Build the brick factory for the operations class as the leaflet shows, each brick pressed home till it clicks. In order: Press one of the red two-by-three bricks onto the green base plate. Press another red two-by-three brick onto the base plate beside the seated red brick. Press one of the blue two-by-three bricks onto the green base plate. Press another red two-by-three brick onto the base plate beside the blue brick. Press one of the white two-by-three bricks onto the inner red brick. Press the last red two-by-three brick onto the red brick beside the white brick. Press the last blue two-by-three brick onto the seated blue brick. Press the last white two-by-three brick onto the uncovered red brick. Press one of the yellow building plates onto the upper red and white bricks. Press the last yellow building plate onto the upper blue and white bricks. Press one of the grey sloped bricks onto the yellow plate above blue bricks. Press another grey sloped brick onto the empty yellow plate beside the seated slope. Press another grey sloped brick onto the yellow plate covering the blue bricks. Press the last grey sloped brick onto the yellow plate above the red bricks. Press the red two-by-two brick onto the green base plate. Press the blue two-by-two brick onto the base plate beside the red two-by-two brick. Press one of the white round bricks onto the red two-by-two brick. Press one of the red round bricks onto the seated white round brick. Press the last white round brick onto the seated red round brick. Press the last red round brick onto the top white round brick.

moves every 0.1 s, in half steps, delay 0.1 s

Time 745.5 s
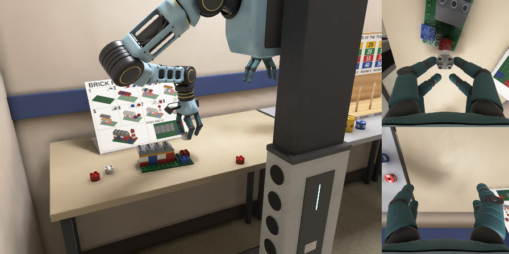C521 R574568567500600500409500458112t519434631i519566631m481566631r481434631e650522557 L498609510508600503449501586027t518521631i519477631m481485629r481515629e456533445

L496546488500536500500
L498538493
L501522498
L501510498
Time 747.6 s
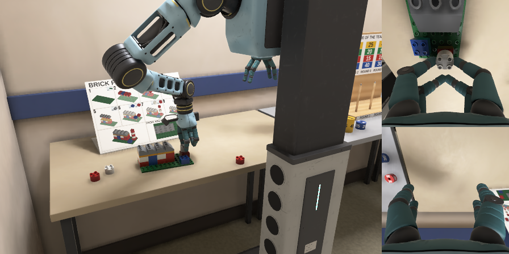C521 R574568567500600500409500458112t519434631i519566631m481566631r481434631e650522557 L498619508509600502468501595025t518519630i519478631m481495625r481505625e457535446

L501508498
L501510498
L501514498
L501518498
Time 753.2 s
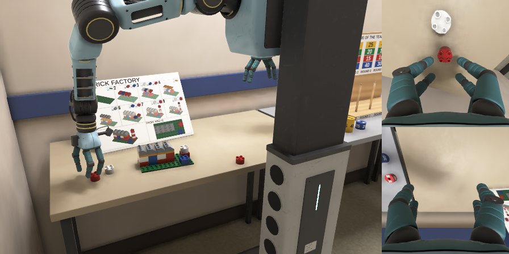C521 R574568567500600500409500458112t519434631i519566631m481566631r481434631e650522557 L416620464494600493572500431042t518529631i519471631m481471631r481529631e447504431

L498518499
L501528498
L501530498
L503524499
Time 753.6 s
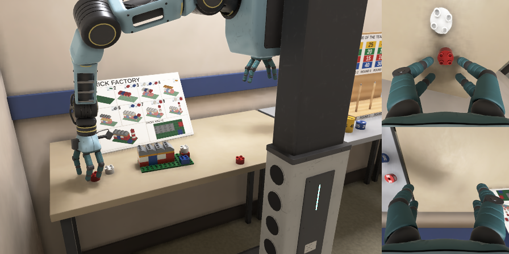C521 R574568567500600500409500458112t519434631i519566631m481566631r481434631e650522557 L416624464493600493571500430042t518529631i519471631m481471631r481529631e447507431

L502516501
hold
L503502499
hold
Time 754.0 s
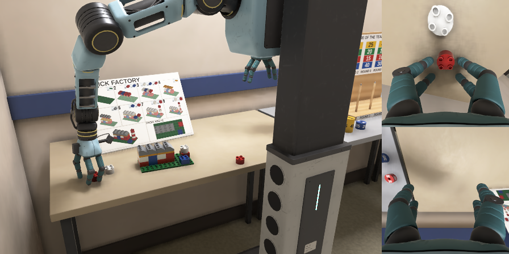C521 R574568567500600500409500458112t519434631i519566631m481566631r481434631e650522557 L416627464493600493571500430042t518529631i519471631m481471631r481529631e448510432

Lt500496500i500504500m500505500r500495500
hold
Lt500496500i500504500
Lt500496500i500504500m500505500r500495500
Lt500496500i500504500
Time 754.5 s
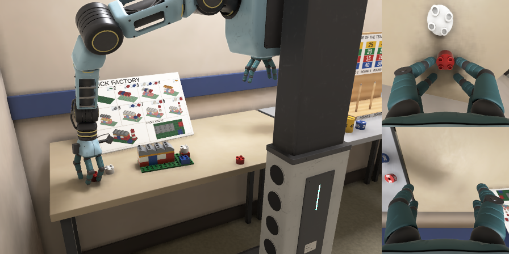C521 R574568567500600500409500458112t519434631i519566631m481566631r481434631e650522557 L416627464493600493571500430034t518525631i519475631m481476631r481524631e448510432

Li500504500
Lt500498499i500504499m500504499r500496499
Lt500497499i500506498m500505498r500495498
Lt500496499i500507498m500506498r500494498
L501494498i500506499m500504499r500496499
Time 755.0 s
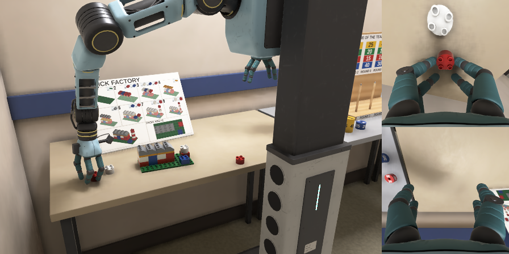C521 R574568567500600500409500458112t519434631i519566631m481566631r481434631e650522557 L416627464493600493571500430028t518522630i519478630m481482630r481518630e448510432

L503488499
L503480499
L502472501
L500464500
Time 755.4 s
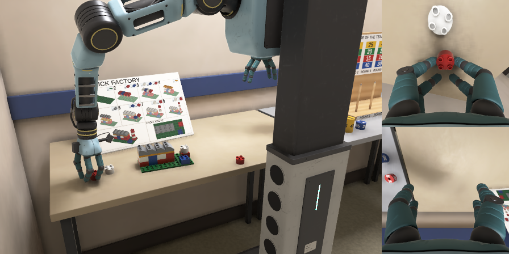C521 R574568567500600500409500458112t519434631i519566631m481566631r481434631e650522557 L416625464493600493571500430028t518522631i519478631m481485629r481515629e448509432

L502464501
L503474499
L503486499
hold
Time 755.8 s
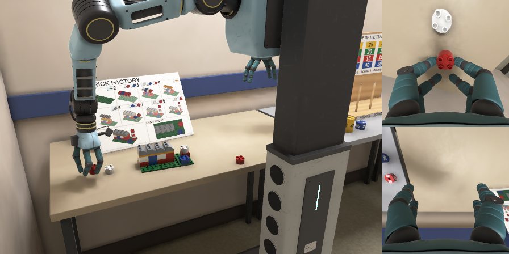C521 R574568567500600500409500458112t519434631i519566631m481566631r481434631e650522557 L416620464493600493571500430028t518522631i519478631m481485629r481515629e447504431

hold
hold
L513492504502504501500
L527484509502506501500
L543472517500512500500
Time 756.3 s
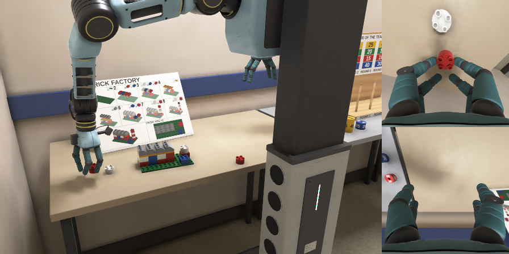C521 R574568567500600500409500458112t519434631i519566631m481566631r481434631e650522557 L416619464493600493571500430028t518522631i519478631m481485629r481515629e447503431

L559466526500516500500
L575458536500528500500
L588452545500540500500
L598450552501560498500
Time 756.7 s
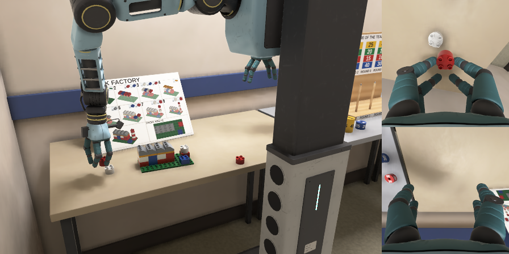C521 R574568567500600500409500458112t519434631i519566631m481566631r481434631e650522557 L425614469492600494563501423028t518522631i519478631m481485629r481515629e446497430

L600450559501576498500
L598456560501590498500
L592460560500598500500
L584468558500600500500
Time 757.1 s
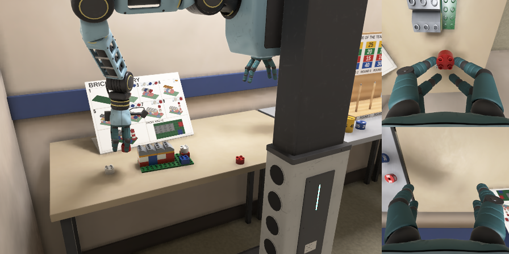C521 R574568567500600500409500458112t519434631i519566631m481566631r481434631e650522557 L442605479491600498525500403028t518522631i519478631m481485629r481515629e446492430

L582474557500602500500
L581480559501602498500
L583484560501602498500
L591490562501600498500
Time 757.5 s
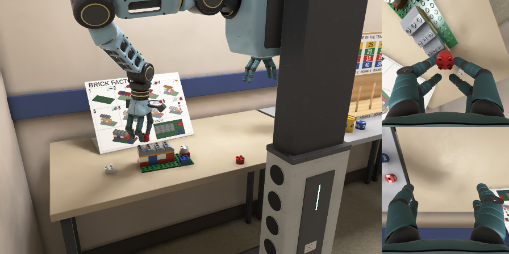C521 R574568567500600500409500458112t519434631i519566631m481566631r481434631e650522557 L457600490491600504463500407028t518522631i519478631m481485629r481515629e446497431

L598498565500596500500
L605510563500582500500
L605520559502566501500
L595530549503548499500
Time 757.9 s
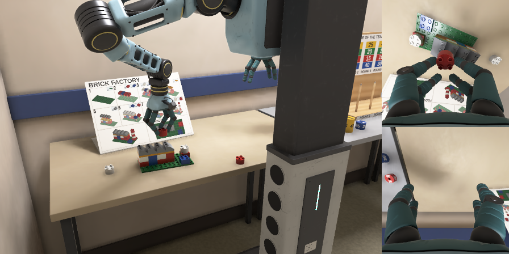C521 R574568567500600500409500458112t519434631i519566631m481566631r481434631e650522557 L474599501495600508417500443028t518522631i519478631m481485629r481515629e448512434

L581536540500534500500
L561542527500522500500
L541544516500514500500
L521544507
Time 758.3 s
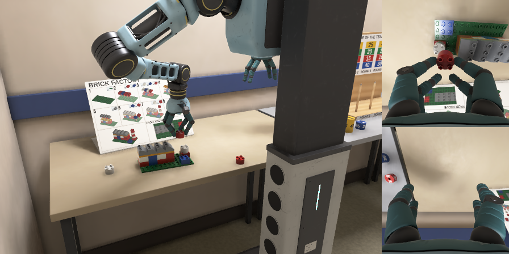C521 R574568567500600500409500458112t519434631i519566631m481566631r481434631e650522557 L489606510497600508406500466028t518522631i519478631m481485629r481515629e454529442

L508536501502504501500
L503522499
hold
L501502498
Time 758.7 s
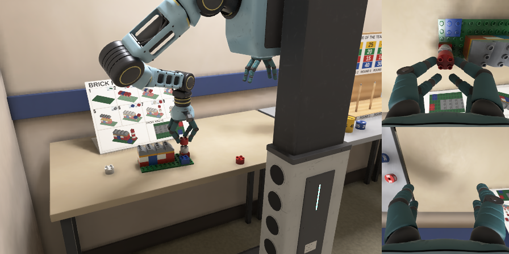C521 R574568567500600500409500458112t519434631i519566631m481566631r481434631e650522557 L492612511497600509405500469028t518522631i519478631m481485629r481515629e457533443

hold
hold
L501502498t500491497i500515495m500508497r500492497
L501504496t500483494i500526489m500519491r500481491
L501506496t500478491i500534483m500525486r500475486
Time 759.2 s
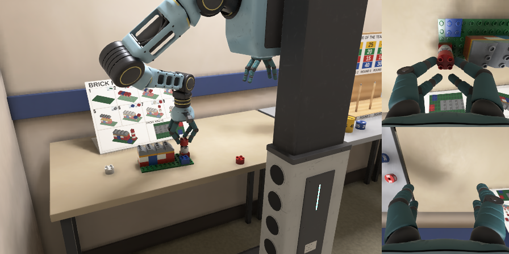C521 R574568567500600500409500458112t519434631i519566631m481566631r481434631e650522557 L492613511497600509405500469027t518521630i519478631m481489628r481511628e457533443

Lm500519489r500481489
L503504499t500477491i500535482m500518490r500482490
L503504499
L503506499
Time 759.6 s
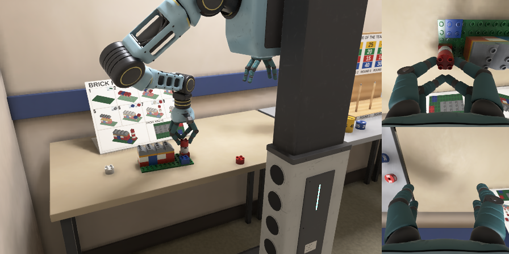C521 R574568567500600500409500458112t519434631i519566631m481566631r481434631e650522557 L492614510497600509405500469025t518520630i519479631m481495625r481505625e457533443

L501508498
L500508500
L501510498
L501512498
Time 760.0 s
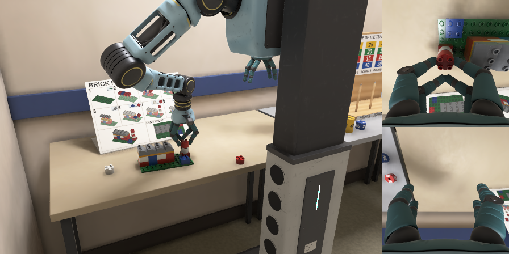C521 R574568567500600500409500458112t519434631i519566631m481566631r481434631e650522557 L492615510498600509405500469025t518520630i519479630m481495626r481505626e457534443

L501516498
L501520498500500500500
L501518498
L499518497
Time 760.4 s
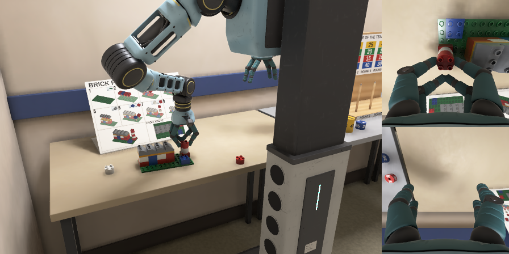C521 R575568567500600500409500458112t519434631i519566631m481566631r481434631e650522557 L492616510498600509405500469025t518520630i519480630m481495626r481505626e458534444

L499518497
hold
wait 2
L499508497t500482494i500526489m500514493r500487493
L499500496t500494498i500509497m500505498r500495498
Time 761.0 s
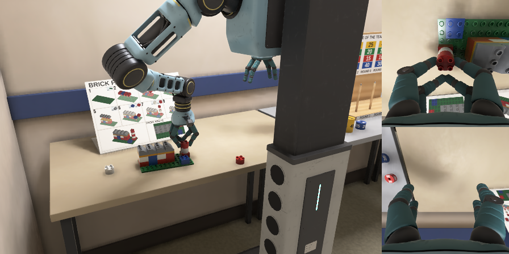C521 R575568567500600500409500458112t519434631i519566631m481566631r481434631e650523557 L492617511498600508405500469025t518520630i519480630m481495626r481505626e458535444

L499498497t500501500i500499500m500499500r500501500
L501498498t500503500i500497500m500497500r500503500
L501494498t500505500i500496500m500495500r500504500
L501490498t500509501i500493501m500485503r500515503
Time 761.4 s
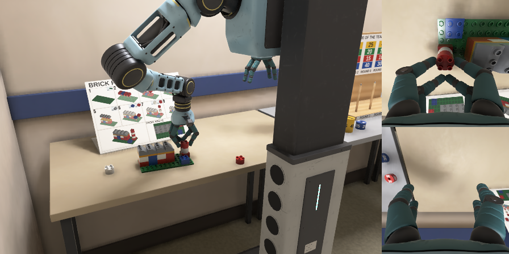C521 R574568567500600500409500458112t519434631i519566631m481566631r481434631e650523557 L492616510498600509405500469029t518522630i519477630m481493627r481507627e458534444

L501480498t500506501m500483504r500517504
L499468497t500503500i500497500m500485503r500516503
L493456496500498500500m500490502r500510502
L482448490500492500500m500494501r500506501
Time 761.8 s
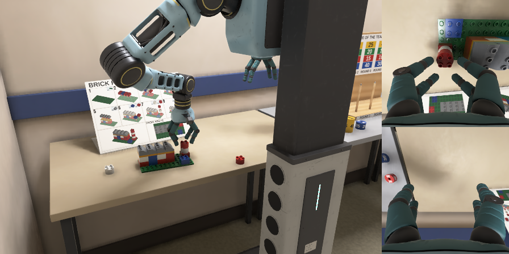C521 R574568567500600500409500458112t519434631i519566631m481566631r481434631e650522557 L492613510498600509405500469042t518529631i519471631m481477630r481523630e457533443

L461444478500486500500
L440446465500476500500
L417456451500460500500
L402468441500444500500m500499500
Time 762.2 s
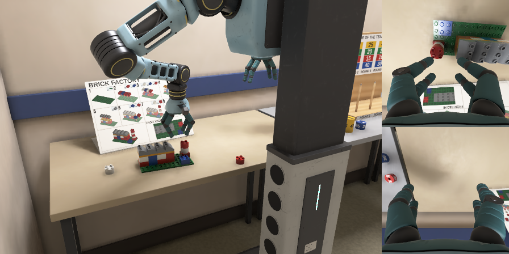C521 R574568567500600500409500458112t519434631i519566631m481566631r481434631e650522557 L484603506497600509409501459042t518529630i519471631m481472631r481528631e450520437

L395482437500426500500
L393492436498410499500
L397500442498400499500
L400506445498398499500
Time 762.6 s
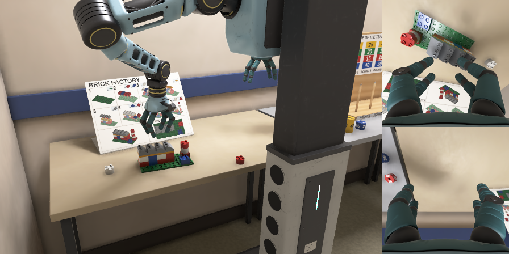C521 R574568567500600500409500458112t519434631i519566631m481566631r481434631e650522557 L465600495493600506437501422042t518529630i519471631m481471631r481528631e446501431

L401514450499396502500
L398522451499398502500
L394532452499404502500
L393538453500414500500
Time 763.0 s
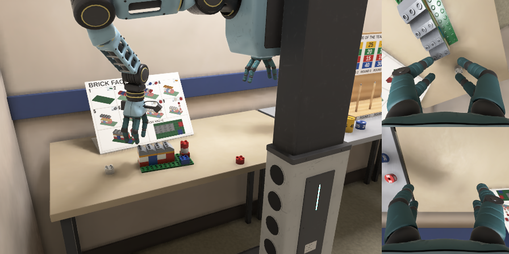C521 R574568567500600500409500458112t519434631i519566631m481566631r481434631e650522557 L449602487491600501489500401042t518529630i519471631m481471631r481528631e446495431

L401546456500432500500
L413550462499450502500
L434554471499468502500
L452552480499482502500
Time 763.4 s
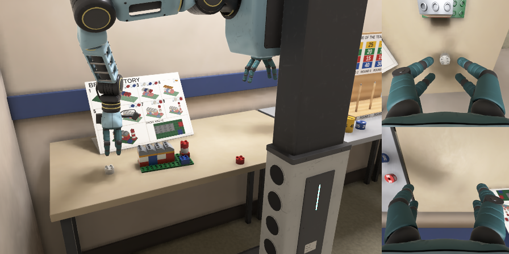C521 R574568567500600500409500458112t519434631i519566631m481566631r481434631e650522557 L431610480492600497534500406042t518529630i519471631m481471631r481528631e446498431

L474546489499490502500
L489538494
L499522497499498502500
hold
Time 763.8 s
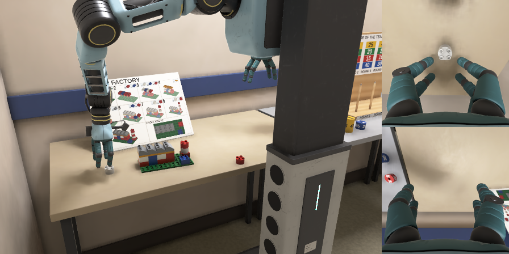C521 R574568567500600500409500458112t519434631i519566631m481566631r481434631e650522557 L424619477492600496543500410042t518529630i519471631m481471631r481528631e448508432

hold
hold
L502500501
hold
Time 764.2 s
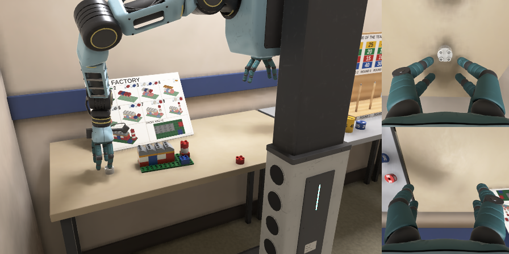C521 R574568567500600500409500458112t519434631i519566631m481566631r481434631e650522557 L424620477492600496543500410042t518529630i519471631m481471631r481528631e448508432

L502508501
L502518501502500501500
L504526501
L504530501
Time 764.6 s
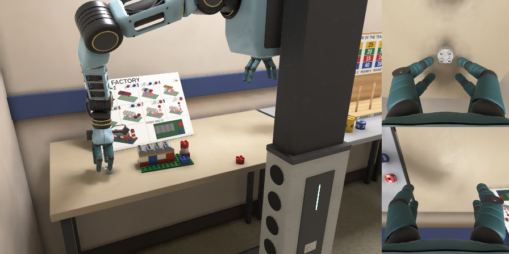C521 R574568567500600500409500458112t519434631i519566631m481566631r481434631e650522557 L424622477492600496543500410042t518529630i519471631m481471631r481528631e448510432

L503524499
L503516499
hold
hold
